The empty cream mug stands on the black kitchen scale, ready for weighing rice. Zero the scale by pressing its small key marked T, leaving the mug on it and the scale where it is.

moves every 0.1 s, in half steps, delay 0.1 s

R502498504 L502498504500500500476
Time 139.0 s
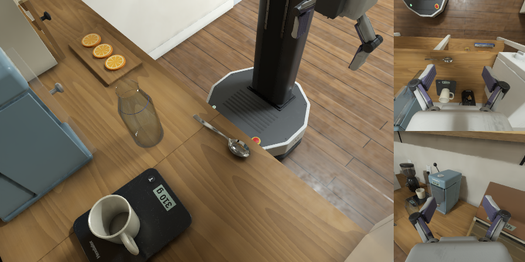C557 R400553430466507406407484533096e438484520 L546587341500600500566500425096e613498366

L487506498498500505500
L464518488495502512460
R499500503 L436532478492504518470
L413542470487504523468
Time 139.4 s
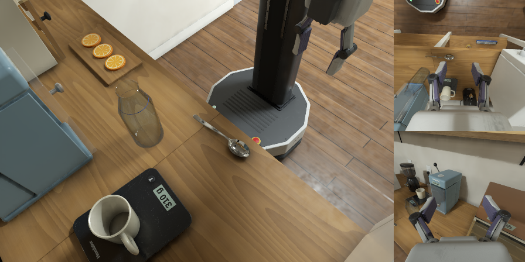C557 R400553430466507406407484533096e438483520 L539591339493600497565502424048e606496365

L402548467487506526500
L400548467487506526463
L400550467486504524500
L401552469486504521500
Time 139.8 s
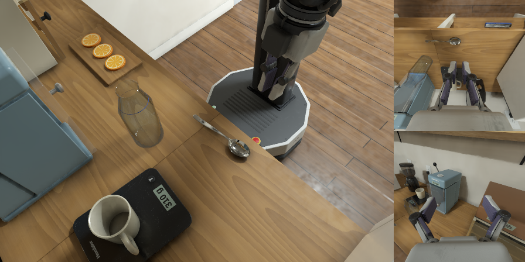C557 R400553430466507406407484533096e438483520 L519601331479597489562505422000e583494362

L401554469484504518500
L403556468484504513500
L403558468483502511500
L403560468484502509500
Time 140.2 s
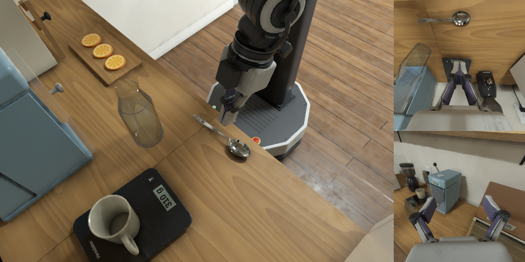C557 R400553430466507406407484533096e438483520 L500613325471594481560502420000e555499362

L405560472485502506500
L407560471484502504500
L409562474486502503500
L408566477489500501500
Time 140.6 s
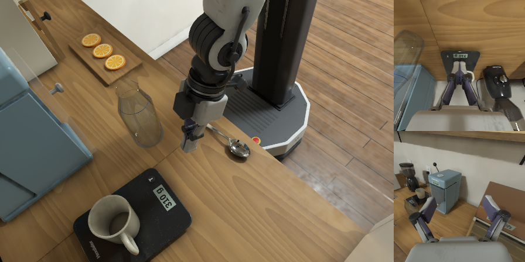C557 R400553430466507406407484533096e438483521 L481625319469591472559496420000e532511364

L412566480491500500500
L417568481493502499500
L433560486
L453548489496504502500
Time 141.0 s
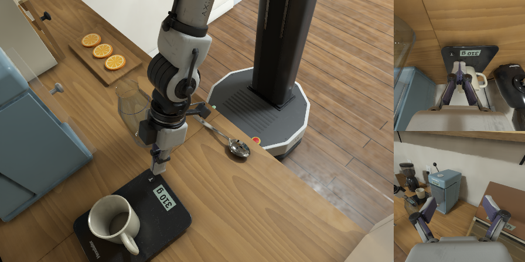C557 R400553430466507406407484533096e438483521 L464639314470590469559492420000e517529366

L474530494
L490512499
hold
hold
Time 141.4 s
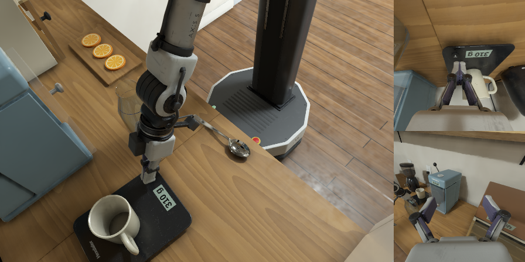C557 R400553430466507406407484533096e438483521 L460643313469590469558491419000e515534366

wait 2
R503498501
hold
L505496502
hold
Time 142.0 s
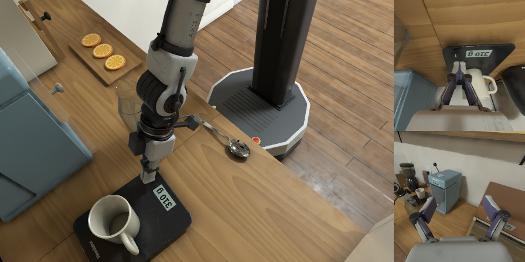C557 R400553430466507406407484533096e438483521 L460643314469590469558491419000e515534366

hold
hold
L503500501
L501504502
L500508500
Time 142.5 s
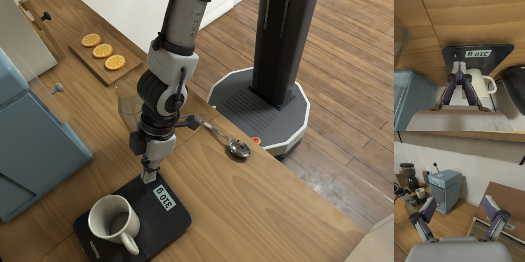C557 R400553430466507406407484533096e438483521 L461643313469590469558491419000e515534366

L501510502
L503510501
L501508502
L501508502
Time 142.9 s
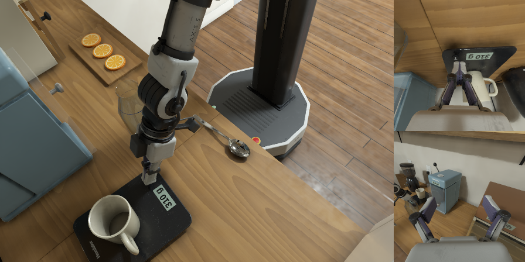C557 R400553430466507406407484533096e438483521 L460645313469590469558491419000e515536366

L501508502
L503510501
L503510501
L503508501
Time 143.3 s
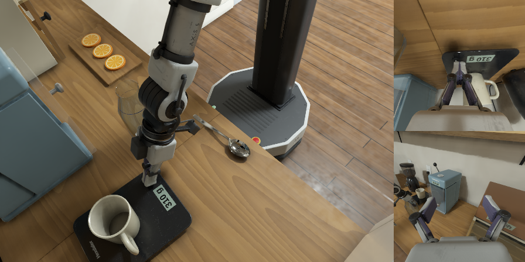C557 R400553430466507406407484533096e438483521 L460648313469590469558491419000e514538366

L503508501
L503508501
L503510501
L503498501
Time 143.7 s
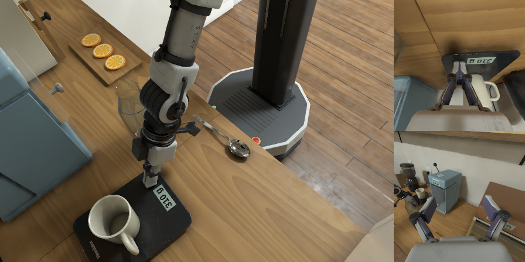C557 R400553430466507406407484533096e438483521 L460648313469590468558491419000e514539366

hold
hold
hold
hold
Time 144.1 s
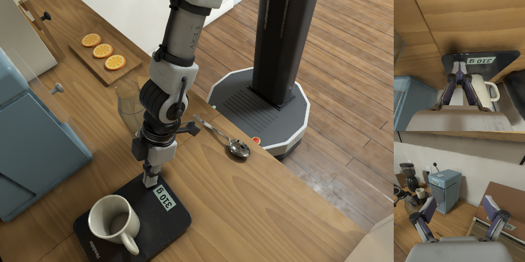C557 R400553430466507406407484532096e438483521 L460648313469590469558491419000e514539366

hold
L503490501
L503480501
L503468501
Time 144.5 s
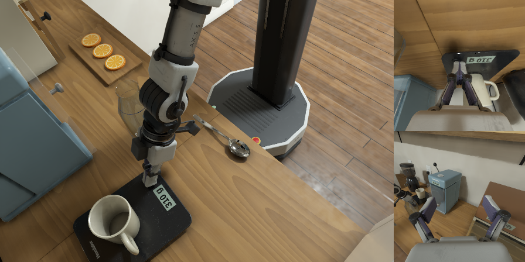C557 R400553430466507406407484533096e438483521 L460647313469590469558491419000e514538366

L504464503
L501474502
hold
L501498502
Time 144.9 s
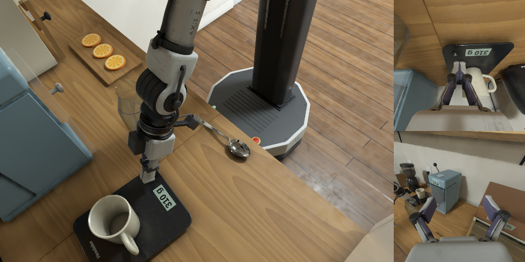C557 R400553430466507406407484533096e438483521 L460642313469590468558491419000e515534367

L503498501
hold
L505486502500500500516
L509466500
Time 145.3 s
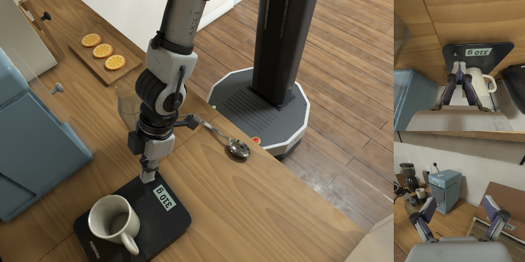C557 R400553430466507406407484532096e438483521 L460641313469590469558491419000e515533367

L516442500500500500540
L522424499500498500533
L526416502500498500540
L528416505500500500532
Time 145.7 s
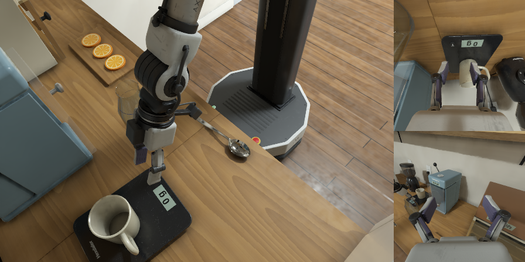C557 R400553430466507406407484532096e438483521 L463630313469590468558491419052e518525367

L526428506502500499536
L522442506
L514464504
L508482502
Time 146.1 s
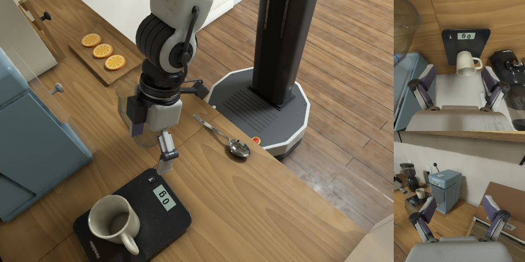C557 R400553430466507406407484532096e438483521 L468616314469590469558492419096e525511369

hold
hold
hold
hold
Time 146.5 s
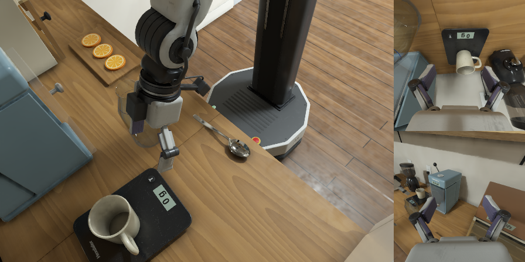C557 R400553430466507406407484532096e438483521 L468615314469590469558492419096e526510369

hold
hold
hold
hold
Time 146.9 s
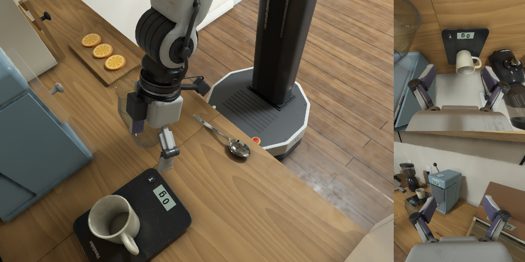C557 R400553430466507406407484533096e438483521 L468615314469590469558492419096e526510370

hold
hold
hold
hold
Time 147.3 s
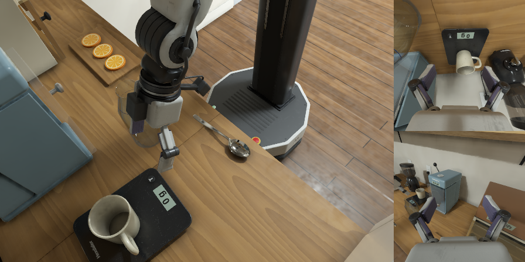C557 R400553430466507406407484533096e438483521 L468615314469590469558492419096e526510369

done
